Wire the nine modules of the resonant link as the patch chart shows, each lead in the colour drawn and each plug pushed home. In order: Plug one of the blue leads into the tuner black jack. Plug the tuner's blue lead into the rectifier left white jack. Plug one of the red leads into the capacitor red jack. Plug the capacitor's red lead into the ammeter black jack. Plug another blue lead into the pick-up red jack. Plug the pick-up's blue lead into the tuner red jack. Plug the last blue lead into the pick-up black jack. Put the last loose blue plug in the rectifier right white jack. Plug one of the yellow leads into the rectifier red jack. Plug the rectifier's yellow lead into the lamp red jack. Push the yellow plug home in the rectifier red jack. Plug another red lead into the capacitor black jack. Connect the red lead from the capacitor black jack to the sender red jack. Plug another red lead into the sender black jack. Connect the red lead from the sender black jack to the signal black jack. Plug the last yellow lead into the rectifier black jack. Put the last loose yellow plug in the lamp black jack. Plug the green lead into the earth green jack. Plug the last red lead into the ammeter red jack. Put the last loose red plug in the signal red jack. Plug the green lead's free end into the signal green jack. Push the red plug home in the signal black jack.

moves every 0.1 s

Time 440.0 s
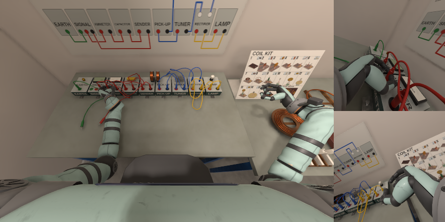C559 R605596331415534541544500590011t515523591i514556591m505536562e594617239 L411632373501528596600500498000t516470589i516453591m506462552e440622258 E500555

L499509500
L498506499i504520485
hold
hold
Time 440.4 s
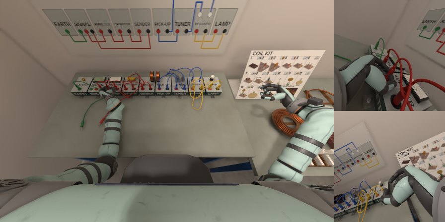C559 R605596331415534541544500590011t515523591i514556591m505536562e594617239 L411633373502528596600500498000t516469588i516453591m505462552e440622258 E500555

hold
L499504499
hold
L499505499
L498506499
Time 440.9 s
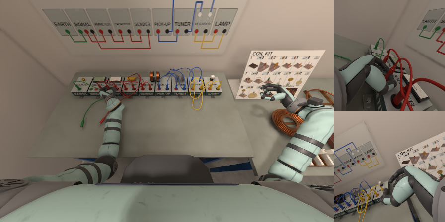C559 R605596331415534541544500590011t515523591i514556591m505536562e594617239 L411633373502528596600500498000t516469588i516453591m505462552e440622258 E500555

hold
L498505499500499499500
hold
hold
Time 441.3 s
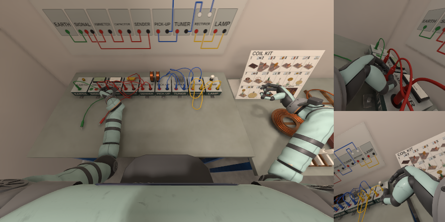C559 R605596331415534541544500590011t515523591i514556591m505536562e594617239 L411634373501528596600501499000t516469588i516453591m505462552e440622258 E500555

L499502499
L500500499
L500500499t501486493i503514490m500500502
Lt499498499i500501497m500501506
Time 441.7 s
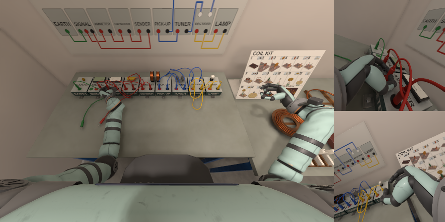C559 R605596331415534541544500590011t515523591i514556591m505536562e594617239 L412633373501528596600500499000t516469588i516453591m505462553e441622258 E500555

Lt499507503i499492500
Lt499509503i499491500m500501505
Lt499510503i499492500m500500503
Lt499505500m500500504
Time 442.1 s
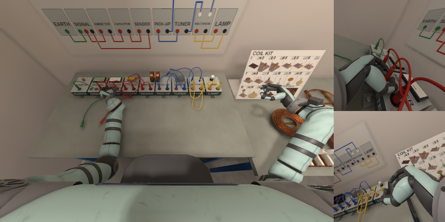C559 R605596330415534541544500590011t515523591i514556591m505536562e594617239 L412633373501528596600500499010t515477591i515444591m505464558e441622258 E500555

Lt499501499m500500505
L498500498m500499505
L498499495t500499500i500501501m500499505
L498497490m500498505
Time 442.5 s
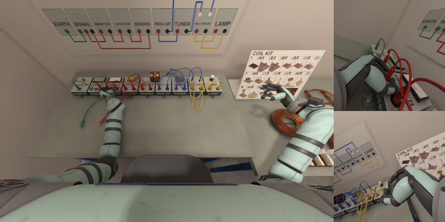C559 R605596330415534541544500590011t515523591i514556591m505536562e594617239 L412633372501528596600500499012t514478590i514442591m505464563e441622257 E500555

L499493482m500498503e498505483
L500488476i500501500m500499502
L499482472m500500499
L500478470
